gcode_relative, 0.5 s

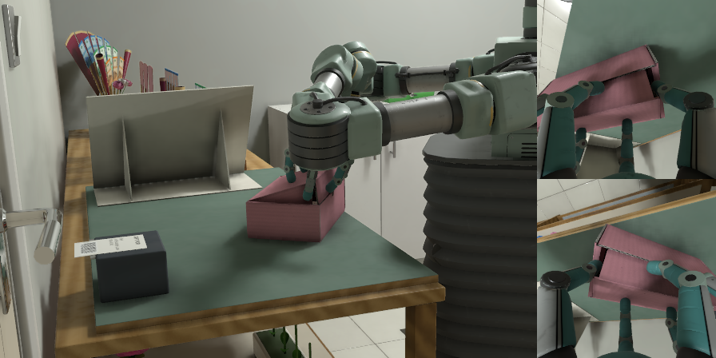R 446 5 116, 27 8 -96, 14 98 12, 72, tips 0 -46 146, 36 20 146, -40 21 146. L 446 130 116, 27 -7 -96, -16 98 -12, 74, tips 0 47 146, 38 -21 147, -39 -21 146. Base. Camera 90 1405 439, 32 -92 -23, -95 -32 -4

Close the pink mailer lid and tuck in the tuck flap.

T1 G91 G1 X-0.2 Y-13.8 Z-3.3 A-0.8 B3.9 C13.7 S88.5
T1 M100 (thumb) 0.0 -7.2 0.2
T1 M100 (index) 8.6 5.8 1.1
T1 M100 (middle) -6.9 5.3 0.8
T2 G91 G1 X0.2 Y13.2 Z-3.8 A0.6 B3.9 C-13.8 S89.6
T2 M100 (thumb) 0.0 2.4 0.5
T2 M100 (index) 3.1 -1.7 -0.3
T2 M100 (middle) -3.4 -2.8 -0.1
